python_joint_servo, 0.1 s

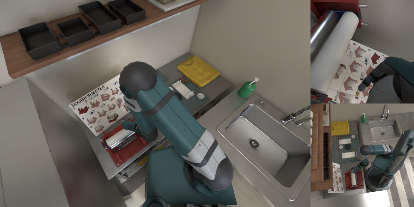R joints -50 50 140 -71 -63, 364 331 212, 78 9 -62, -10 99 2, 17, tips 15 24 124, 16 70 125, 6 43 74. Torso joints 884. Base. Camera 9 174 971, 53 1 -85, 1 -100 0
arm.servo_j([-0.880, 0.870, 2.445, -1.237, -1.108])
arm.gripper.move(0.017)
arm.move_thumb(0.015, 0.024, 0.124)
arm.move_index(0.016, 0.070, 0.125)
arm.move_middle(0.006, 0.043, 0.074)
torso.move(0.884)
base.move(0.000, 0.000, 0.000)

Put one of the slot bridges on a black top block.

arm.servo_j([-0.748, 0.847, 2.477, -1.215, -1.073])
arm.move_index(0.016, 0.069, 0.125)
